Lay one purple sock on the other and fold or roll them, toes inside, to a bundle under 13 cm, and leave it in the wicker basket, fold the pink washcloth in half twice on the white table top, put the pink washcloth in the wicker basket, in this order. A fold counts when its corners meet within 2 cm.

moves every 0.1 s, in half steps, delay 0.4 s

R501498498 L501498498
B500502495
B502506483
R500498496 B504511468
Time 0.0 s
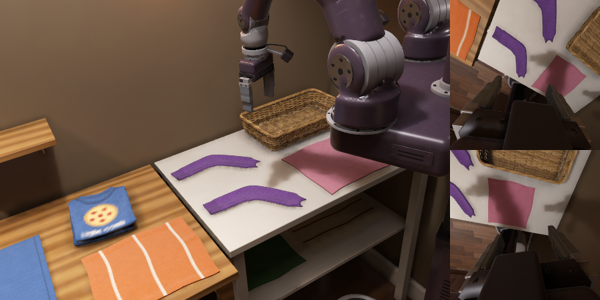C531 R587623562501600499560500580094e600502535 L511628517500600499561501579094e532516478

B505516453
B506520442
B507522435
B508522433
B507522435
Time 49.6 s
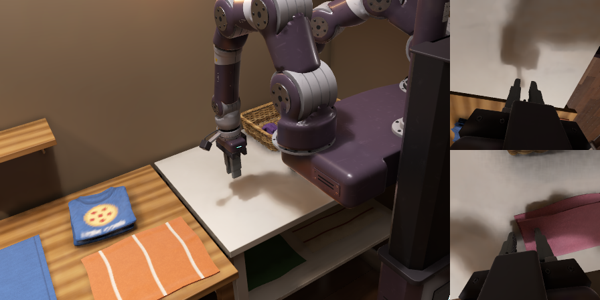C531 R543702541509599505583490554040e558579524 L489681510500600500550500414020e502558487

R514508507502500498500
R514510505502500498493
R514510503502500498494
R512510503500500498500
R512502503
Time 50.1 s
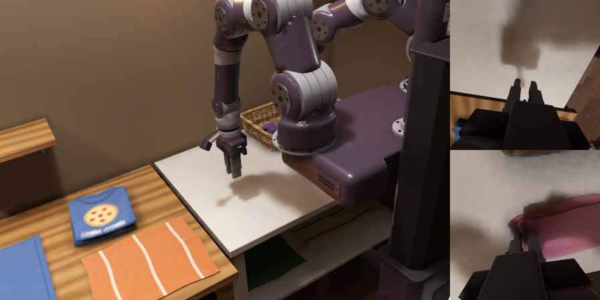C531 R545702543510599507583488554013e558579525 L489681509500600500550500414020e502558487

R514492503 L502498500
R520474507
R525456513502500498500
R537446520502500496500
R547446528504500494500
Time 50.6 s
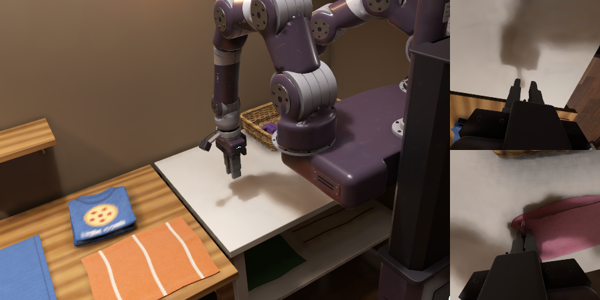C531 R546702544512599508583486554008e559579525 L489681509500600500550500414020e502558487

R558454537504502494500
R568464543504502492500
R572478545504500490500
R568490543504500492500
R553498532504500494500
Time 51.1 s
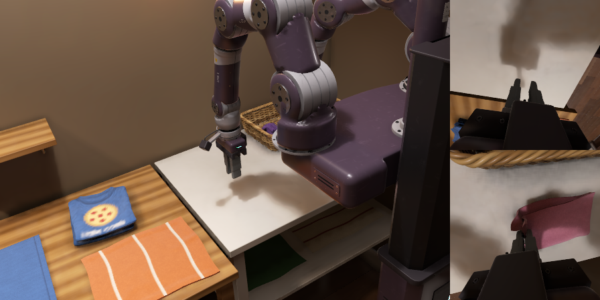C531 R554691549514599509582484554007e565569527 L489681509500600500550500414020e502558487

R533500522504500494500
R518500511
hold
hold
hold
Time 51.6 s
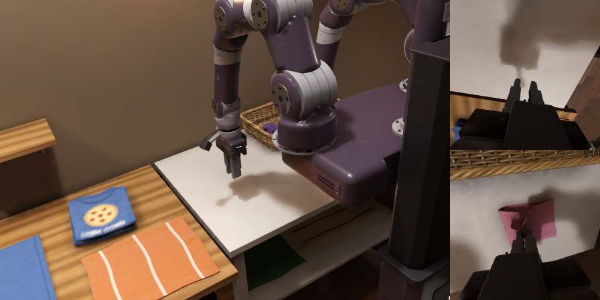C531 R571686560518598512582478553007e576565533 L489681510500600500550500414020e502558487

R510504506
R523510515502500498500
R535520526504500494500
R543528532504500494500
R541532528504500494500
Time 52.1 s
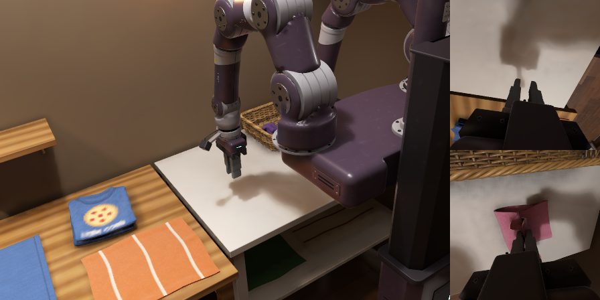C531 R573686561520597513581476553007e577565533 L489681509500600500550500414020e502558487

R533532522
R521524513
R512512507502500498509
R506504502
hold
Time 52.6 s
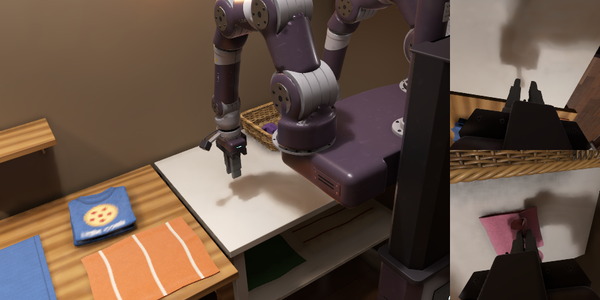C531 R582693568524596515580472552007e581572537 L489681510500600500550500414020e502558487

hold
hold
hold
hold
hold
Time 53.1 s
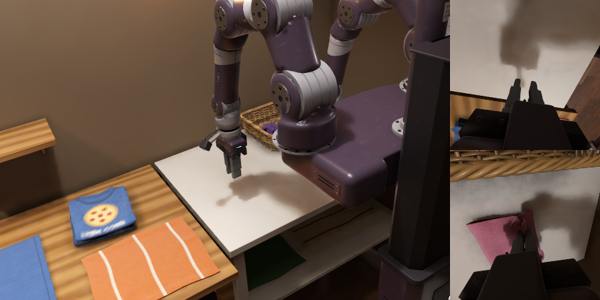C531 R585697570525596516580471552007e582576539 L489681509500600500550500414020e502558487

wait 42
R504498500500500500510
R514494507
R525488513500500500510
R529480515
R525472513500502500504
R514472511502510504500
